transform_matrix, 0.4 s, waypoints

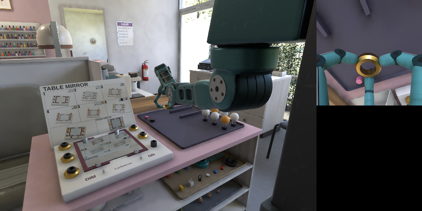R 691 -200 79, 0 0 -100, -60 80 0, 43, tips 0 -32 138, 25 14 136, -25 14 136. Base. Camera -177 359 427, 82 -48 -30, -51 -86 -2
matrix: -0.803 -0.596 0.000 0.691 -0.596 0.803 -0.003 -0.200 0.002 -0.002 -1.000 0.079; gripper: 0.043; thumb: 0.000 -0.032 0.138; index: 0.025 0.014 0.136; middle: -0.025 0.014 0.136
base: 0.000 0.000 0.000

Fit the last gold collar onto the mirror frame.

matrix: -0.803 -0.596 0.000 0.691 -0.596 0.803 -0.003 -0.200 0.002 -0.002 -1.000 0.184; gripper: 0.028; thumb: 0.000 -0.027 0.136; index: 0.019 0.010 0.134; middle: -0.019 0.010 0.134
